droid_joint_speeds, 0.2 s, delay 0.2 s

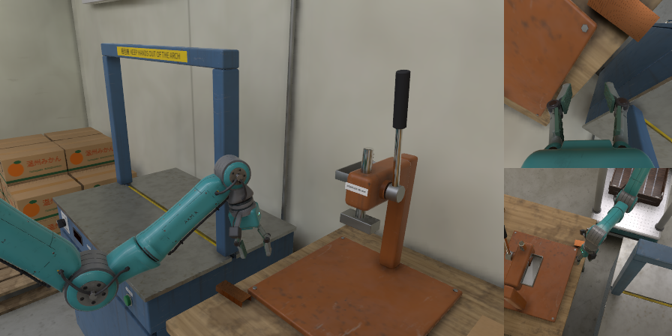R joints 16 34 93 -5 -112 -56, 953 -201 69, 22 -15 -97, -59 77 -25, 56. Camera 378 -818 602, 63 70 -34, 74 -67 1

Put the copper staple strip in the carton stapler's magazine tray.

[0.02, -0.25, 0.45, -0.01, 0.07, 1.83, 0.42]
